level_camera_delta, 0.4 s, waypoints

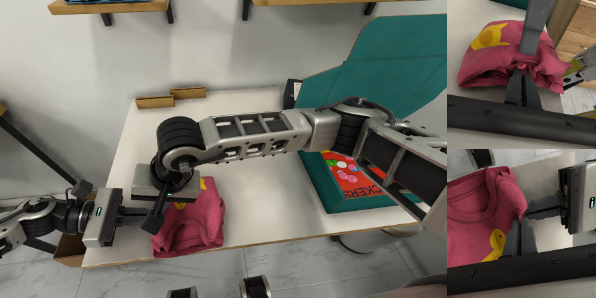R -137 394 168, -37 93 -5, -92 -38 -11, 2. L -162 437 163, 93 34 12, 12 1 -99, 4. Base. Head -8 50. Camera 1247, 0 77 64, 100 0 0

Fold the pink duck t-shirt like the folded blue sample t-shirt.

R492504499499500505498 L507499501500500500502 B500500500
